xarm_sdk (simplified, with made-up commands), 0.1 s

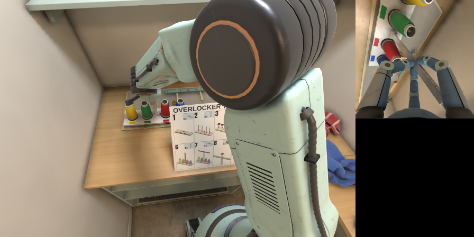R 558 250 196, 60 -2 -80, 80 -4 60, 9, tips 0 -10 144, 13 5 145, -13 5 145. Base. Camera 41 201 707, 58 -7 -81, -12 -99 0
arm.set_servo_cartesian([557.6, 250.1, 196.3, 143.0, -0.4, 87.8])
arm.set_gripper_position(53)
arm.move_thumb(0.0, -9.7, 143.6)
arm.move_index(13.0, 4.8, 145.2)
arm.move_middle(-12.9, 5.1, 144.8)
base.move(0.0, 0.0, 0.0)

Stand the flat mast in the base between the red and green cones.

arm.set_servo_cartesian([558.4, 249.0, 193.3, 143.1, -0.4, 87.8])
arm.set_gripper_position(0)
arm.move_thumb(0.0, -9.8, 143.8)
arm.move_index(-9.0, 2.7, 133.2)
arm.move_middle(9.0, 2.8, 132.8)
base.move(0.0, -0.3, 0.0)
